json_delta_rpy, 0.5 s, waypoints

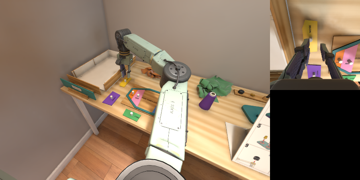R 779 293 75, -2 -1 -100, -14 -99 1, 28. Base. Camera 233 29 509, 68 25 -69, 34 -94 0

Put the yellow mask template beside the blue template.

{"arm": {"position": {"x": 6.1, "y": 10.8, "z": -7.2}, "rotation": {"roll": 0.3, "pitch": -0.8, "yaw": 5.3}}, "base": {"forward": 0.1, "left": -0.3, "turn_left": 0.0}}
